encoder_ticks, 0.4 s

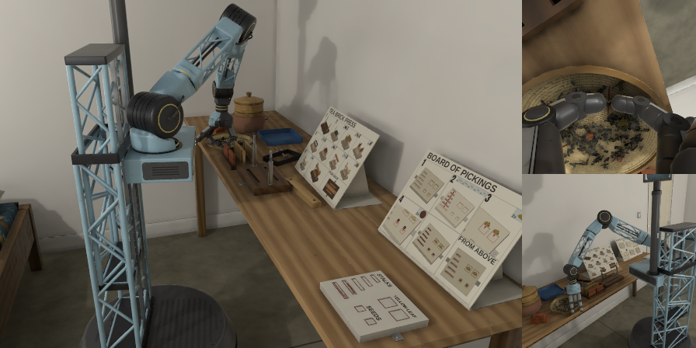R joints -46 56 36 96 -41 43 -61, 273 673 791, -5 1 -100, -95 30 5, 6, tips 0 -16 158, 30 124 157, 0 13 160, -30 122 160. Torso joints 491. Base. Camera 249 -1472 1520, 9 92 -38, 100 -10 1
1519,2687,2458,3135,1577,2534,1357,6,0,-16,158,30,124,157,0,13,160,-30,122,160,491,0,0,2048

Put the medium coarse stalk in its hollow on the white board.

1517,2691,2455,3133,1575,2530,1358,7,0,-16,158,30,125,156,0,14,160,-30,126,156,491,0,0,2048
